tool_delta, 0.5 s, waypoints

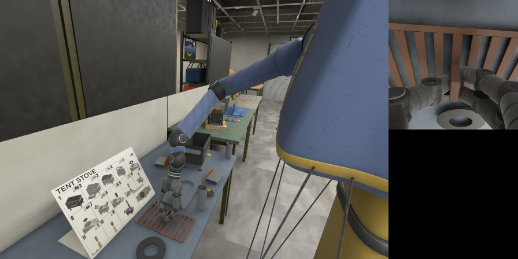R -102 681 695, -16 92 -35, 92 1 -39, 6, tips 0 -13 176, 15 16 178, -15 16 177. Base. Camera 721, 2 34 94, 100 -5 0

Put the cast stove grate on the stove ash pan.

R494493390509500521494t500525486i500481492m500481492 B500500500
